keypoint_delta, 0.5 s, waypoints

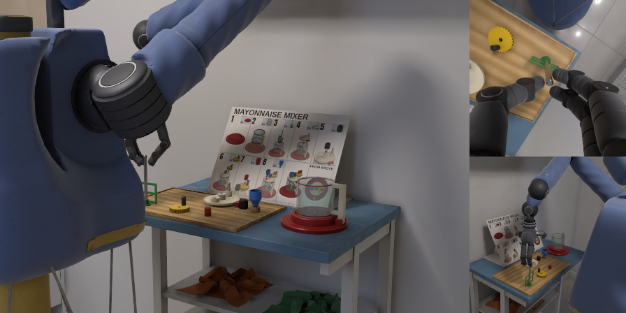R -256 368 1869, -6 100 -2, -99 -6 14, 9, tips 0 -16 176, 15 16 178, -15 14 178. Camera 514, 0 19 98, 100 0 0

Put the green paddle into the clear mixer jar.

R500500500494500501506500499t500501500i500498500m500494500
